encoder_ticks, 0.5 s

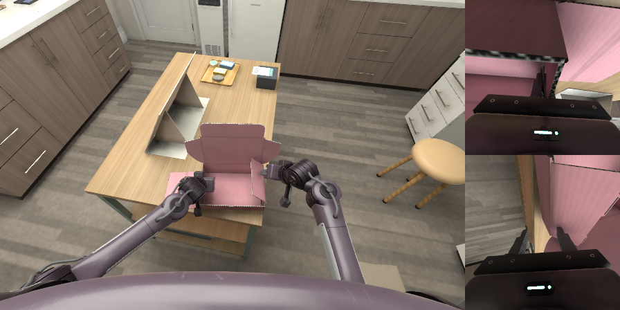R joints -5 4 -3 100 -30 -61 40, 515 -133 897, 48 23 -85, 1 96 27, 58. L joints 7 26 -45 89 8 -50 44, 522 129 826, 61 -1 -80, 0 100 -1, 2. Torso joints 862. Base. Camera 125 2 1563, 58 2 -82, 3 -100 0
1996,2089,2008,3191,1701,1350,2509,58,2131,2340,1534,3060,2136,1481,2553,2,862,0,0,2048

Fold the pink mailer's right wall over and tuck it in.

1979,2032,2067,3124,1638,1519,2533,54,2133,2342,1519,3052,2153,1495,2547,0,861,0,0,2048
